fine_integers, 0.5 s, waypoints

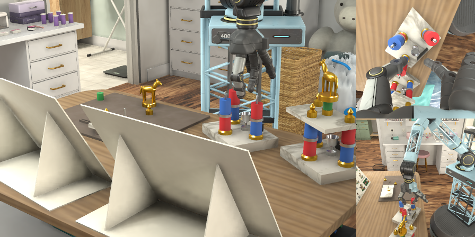R 689 18 158, 0 1 -100, -91 42 0, 42, tips 0 -33 176, 30 121 160, 0 32 178, -30 123 158. Camera 2351 1 659, -94 -10 -34, -10 99 -2
68853,1824,15766,-16885,26418,99,4155,0,-3332,17572,3034,12126,16009,0,3153,17815,-3034,12291,15811

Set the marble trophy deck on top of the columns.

68875,1851,16143,-16745,26477,62,5387,0,-4231,17873,3034,12124,15908,0,4053,18016,-3034,12028,16071
